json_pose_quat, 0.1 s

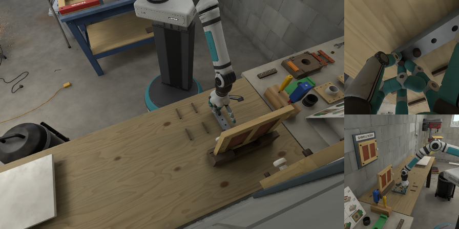R 433 496 42, 0 0 -100, 71 -70 0, 11, tips 0 -14 149, 111 -36 130, 8 11 147, -7 11 147, 20 7 93. Base. Camera 994 538 906, -43 -26 -86, -41 91 -7
{"arm": {"position": [0.433, 0.496, 0.042], "rotation": [0.000, -0.922, -0.387, -0.002], "gripper": 0.011, "thumb": [0.000, -0.014, 0.149], "index": [0.111, -0.036, 0.130], "middle": [0.008, 0.011, 0.147], "ring": [-0.007, 0.011, 0.147], "little": [0.020, 0.007, 0.093]}, "base": [0.000, 0.000, 0.000]}

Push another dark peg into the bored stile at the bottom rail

{"arm": {"position": [0.433, 0.495, 0.040], "rotation": [-0.001, -0.922, -0.387, -0.001], "gripper": 0.000, "thumb": [0.000, -0.004, 0.143], "index": [0.112, -0.036, 0.129], "middle": [0.007, 0.010, 0.147], "ring": [-0.007, 0.010, 0.147]}}
